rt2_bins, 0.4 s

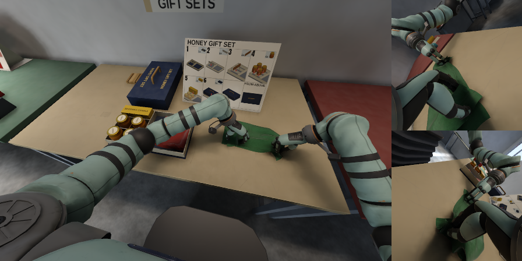R 467 -233 21, 0 0 -100, 7 100 0, 0, tips 13 27 105, 17 40 105, 2 39 105. L 487 -66 13, 1 0 -100, 6 100 0, 44, tips 13 -11 104, 18 -67 105, 3 -67 105. Base. Camera 162 18 512, 56 16 -81, 22 -97 -4

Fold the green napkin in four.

0 128 128 128 128 128 128 255 128 128 128 128 128 128 128 128 128 128 122 128 128 128 128 156 128 127 128 128 131 128 128 132 128 128 128 128
